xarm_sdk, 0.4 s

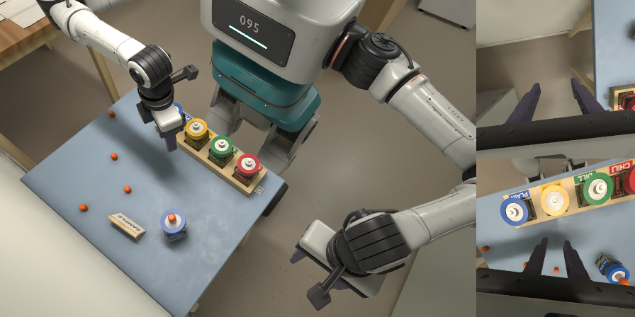R 363 -65 125, 0 0 -100, 38 93 0, 35. L 420 385 179, 0 0 -100, 0 -100 0, 68. Base. Camera 608 272 800, -42 -22 -88, -60 79 9
right.set_servo_cartesian([362.6, -65.3, 125.4, -179.9, -0.2, 158.0])
right.set_gripper_position(235)
left.set_servo_cartesian([420.4, 385.2, 178.7, 179.8, 0.0, 0.0])
left.set_gripper_position(454)
base.move(0.0, 0.0, 0.0)

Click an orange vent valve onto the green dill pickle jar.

right.set_servo_cartesian([445.1, -83.7, 91.8, -180.1, 0.2, 163.2])
left.set_servo_cartesian([420.4, 385.3, 178.8, 179.8, 0.0, 0.0])
